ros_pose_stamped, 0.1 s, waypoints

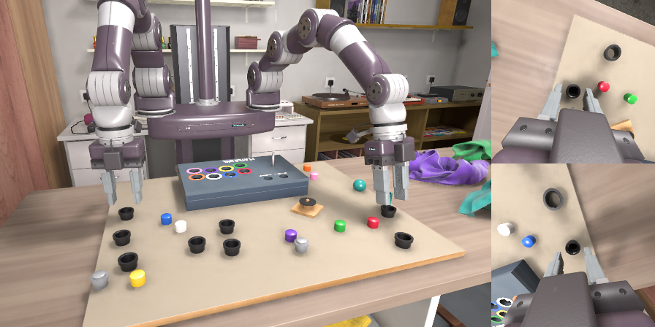R 489 -269 58, 0 0 -100, -18 -98 0, 42. L 641 278 58, 25 4 -97, 15 -99 0, 43. Base. Camera 1133 -192 353, -90 26 -34, 28 96 0
right_pose: {position: {x: 0.4889, y: -0.2689, z: 0.0585}, orientation: {x: -0.996, y: 0.091, z: 0.001, w: 0.001}}
right_gripper: {position: 0.0420}
left_pose: {position: {x: 0.6411, y: 0.2775, z: 0.0579}, orientation: {x: -0.989, y: -0.073, z: -0.129, w: 0.010}}
left_gripper: {position: 0.0427}
base: {forward: 0.0000, left: 0.0000, turn_left: 0.000}

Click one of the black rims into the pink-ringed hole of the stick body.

right_pose: {position: {x: 0.4934, y: -0.2700, z: 0.0477}, orientation: {x: -0.996, y: 0.091, z: 0.001, w: 0.001}}
left_pose: {position: {x: 0.6414, y: 0.2770, z: 0.0577}, orientation: {x: -0.989, y: -0.074, z: -0.129, w: 0.007}}
base: {forward: 0.0001, left: 0.0003, turn_left: 0.000}
